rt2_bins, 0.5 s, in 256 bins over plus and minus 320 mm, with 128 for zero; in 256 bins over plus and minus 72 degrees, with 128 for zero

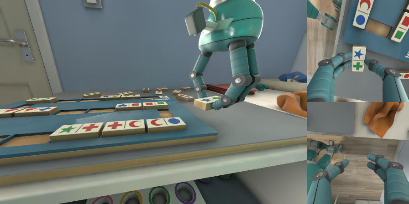R 335 -389 217, -1 0 -100, 37 -93 0, 44, tips 0 -31 146, 12 30 146, -12 30 147. L 390 -90 73, 2 1 -100, 86 50 2, 25, tips 0 22 145, 12 -19 146, -12 -20 146. Base. Head 6 17. Camera 180 9 126, 95 10 -30, 10 -99 0

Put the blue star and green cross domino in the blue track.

0 128 128 128 128 128 128 166 128 128 128 128 128 128 128 128 128 129 187 129 128 128 168 234 128 128 128 128 128 128 128 128 128 128 128 128 128 128
